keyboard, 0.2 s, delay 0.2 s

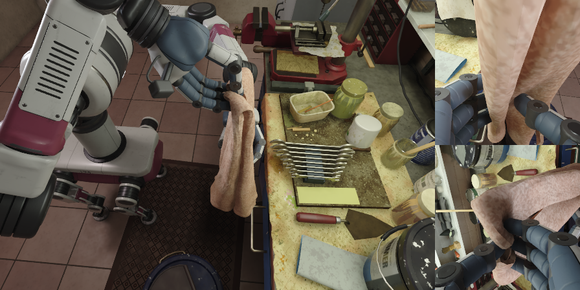R 22 294 308, 71 71 -6, -70 71 6, 3, tips 0 -11 144, 23 5 145, 0 10 147, -23 6 145. L 60 533 319, 0 41 -91, -100 0 0, 19, tips 0 16 142, 23 -21 146, 0 -21 146, -23 -21 146. Camera 1538, 0 83 56, 100 0 0

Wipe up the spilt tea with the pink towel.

R> d1 x3 L> d1 x10 index 0 1 0 middle 0 1 0 ring 0 1 0
